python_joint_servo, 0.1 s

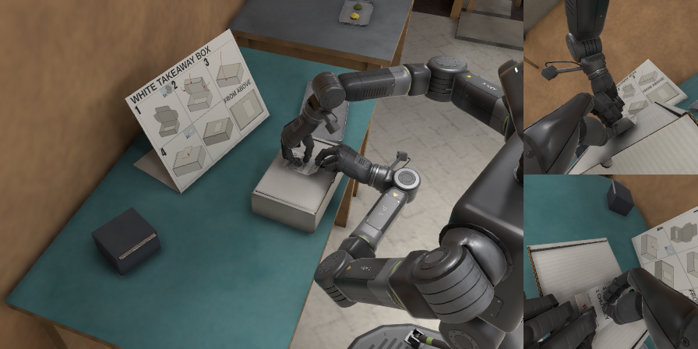R joints 83 26 -82 82 78 -68 5, 537 -52 95, -14 -17 -98, 61 76 -22, 4, tips 15 36 124, 23 54 124, 6 56 125, -10 40 66, -22 39 60. L joints 42 -3 -82 91 -55 -102 81, 481 -69 108, 79 23 -57, -55 -17 -82, 0, tips 14 -42 124, 23 -53 125, 6 -54 125, -10 -43 56, -22 -42 51. Torso joints 275. Base. Camera -42 749 1065, 46 -51 -72, -75 -67 -1
right.servo_j([1.444, 0.447, -1.435, 1.438, 1.365, -1.181, 0.089])
right.gripper.move(0.004)
right.move_thumb(0.015, 0.036, 0.124)
right.move_index(0.023, 0.054, 0.124)
right.move_middle(0.006, 0.056, 0.125)
right.move_ring(-0.010, 0.040, 0.066)
right.move_little(-0.022, 0.039, 0.060)
left.servo_j([0.740, -0.058, -1.425, 1.595, -0.963, -1.786, 1.409])
left.gripper.move(0.000)
left.move_thumb(0.014, -0.042, 0.124)
left.move_index(0.023, -0.053, 0.125)
left.move_middle(0.006, -0.054, 0.125)
left.move_ring(-0.010, -0.043, 0.056)
left.move_little(-0.022, -0.042, 0.051)
torso.move(0.275)
base.move(0.000, 0.000, 0.000)

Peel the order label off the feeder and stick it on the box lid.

right.servo_j([1.433, 0.449, -1.443, 1.436, 1.358, -1.178, 0.086])
right.gripper.move(0.007)
right.move_index(0.024, 0.059, 0.126)
right.move_middle(0.006, 0.057, 0.125)
right.move_little(-0.021, 0.039, 0.060)
left.servo_j([0.741, -0.058, -1.423, 1.597, -0.963, -1.786, 1.406])
left.move_thumb(0.015, -0.053, 0.120)
left.move_index(0.022, -0.048, 0.123)
left.move_middle(0.006, -0.049, 0.123)
left.move_ring(-0.010, -0.042, 0.056)
